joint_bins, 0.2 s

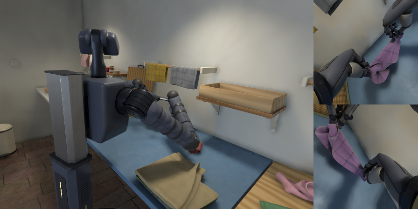R joints 42 32 -34 116 33 -87 25, 563 -150 142, 14 -1 -99, 94 32 13, 0, tips 16 45 121, 19 60 126, 4 57 125, -13 52 122, -27 54 109. L joints 70 30 -64 105 49 -74 38, 577 31 179, 11 -5 -99, -86 50 -12, 0, tips 14 -39 125, 22 -51 126, 3 -51 126, -13 -47 121, -27 -48 110. Torso joints 656. Base. Camera -486 -649 556, 82 50 -27, 53 -84 5

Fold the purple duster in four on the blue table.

136 126 131 143 123 104 145 0 128 128 128 128 127 128 128 128 128 128 128 128 128 128 128 132 131 131 139 123 116 141 0 128 128 128 128 128 128 128 128 128 128 128 128 128 128 128 128 128 128 128
